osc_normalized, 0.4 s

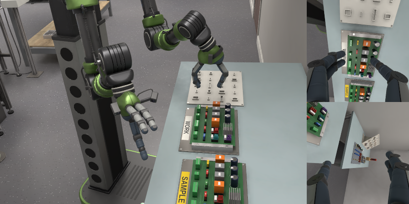R 460 -583 258, 67 -62 -41, 30 -28 91, 126, tips 0 -75 146, 12 74 147, -12 74 147. L 488 -96 157, -4 -1 -100, 98 22 -4, 60, tips 0 39 146, 12 -38 147, -12 -38 147. Base. Camera 767 -1145 787, -37 75 -54, 92 39 -8

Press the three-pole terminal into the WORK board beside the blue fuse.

done
